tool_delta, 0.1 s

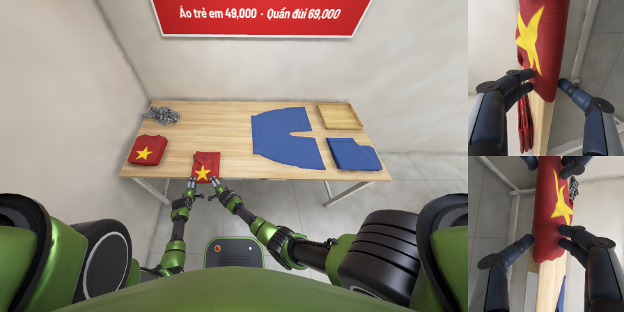R -134 924 404, -51 30 80, -16 -95 26, 35, tips 0 -27 145, 12 26 147, -12 26 147. L -252 928 401, 4 31 95, -2 95 -31, 35, tips 0 27 145, 12 -26 146, -12 -26 147. Base. Head 0 57. Camera 1738, 0 84 54, 100 0 0

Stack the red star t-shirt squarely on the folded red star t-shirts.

R500500500500500500492t500505500i500495500m500495500 L500500500500500500492t500495500i500504500m500505500 B500500500
